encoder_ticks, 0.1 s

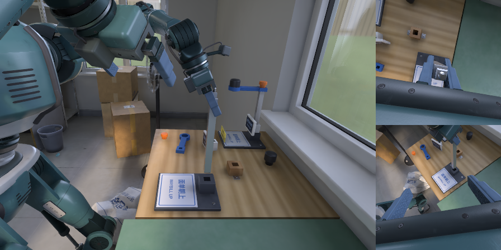R joints 69 55 -29 127 -76 84 7, 379 -132 409, 30 68 -67, 90 -43 -3, 110. L joints 114 19 -108 92 -94 71 74, 553 44 285, 46 0 -89, 0 -100 1, 20. Torso joints 381. Base. Camera 446 -510 478, 5 92 -40, 100 -4 4
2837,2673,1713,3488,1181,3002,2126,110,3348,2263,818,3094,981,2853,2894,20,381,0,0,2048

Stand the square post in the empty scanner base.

2837,2673,1713,3488,1181,3002,2126,110,3344,2262,817,3093,979,2851,2895,0,381,0,0,2048
